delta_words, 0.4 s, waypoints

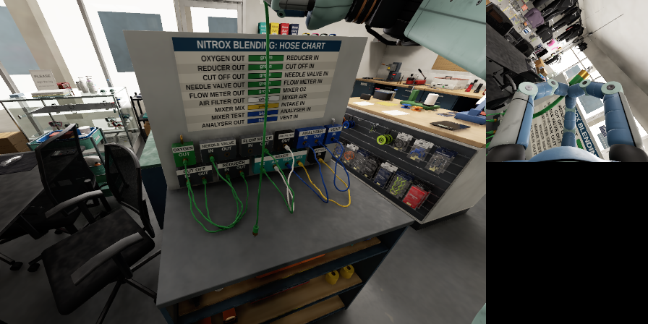R 29 -99 405, -95 -17 25, 30 -51 80, 1, tips 0 -5 134, 6 6 129, -7 11 135. Base. Head -17 32. Camera 562, 0 52 85, 100 0 0

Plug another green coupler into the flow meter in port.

R left 1 open 12t500520482i484489485m522480474 B501523501
